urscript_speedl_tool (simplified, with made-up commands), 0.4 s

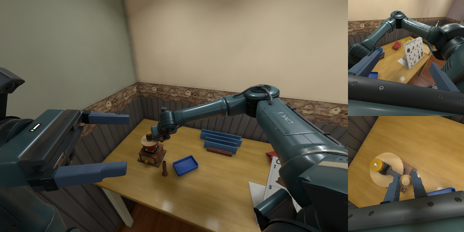R -66 423 464, -21 82 53, 93 0 37, 25. L -94 148 154, 94 22 27, 27 2 -96, 110. Base. Camera 616, 0 54 84, 100 0 0

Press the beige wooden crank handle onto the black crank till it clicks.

right: speedl(in_tool([-0.012, 0.000, 0.018, 0.00, 0.00, 0.00]), a=5)
right: rq_move(221)
left: speedl(in_tool([0.000, 0.000, 0.000, 0.00, 0.00, 0.00]), a=5)
left: rq_move(0)
set_base([0.000, 0.000, 0.000])
